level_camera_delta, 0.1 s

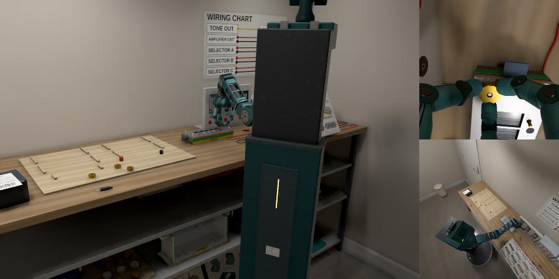R 71 445 1745, 0 100 0, 23 0 -97, 19, tips 0 -18 150, 16 9 150, -15 9 150. Base. Camera 503, 1 29 96, 100 -2 0

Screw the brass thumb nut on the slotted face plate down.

R500499500500500500487t500501500i498499499m503498499 B500500500
